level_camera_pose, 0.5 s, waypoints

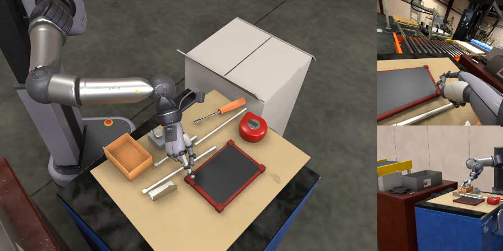R 19 783 495, 47 88 -6, -16 2 -99, 0, tips 27 66 79, 23 92 102, 5 34 53, -8 31 50. Camera 841, 1 79 61, 100 -1 0
R505696374547588494484502401000t500500500i500500500m500500500r500500500

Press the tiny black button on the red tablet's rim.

R498680375547588494484501401000m500501500
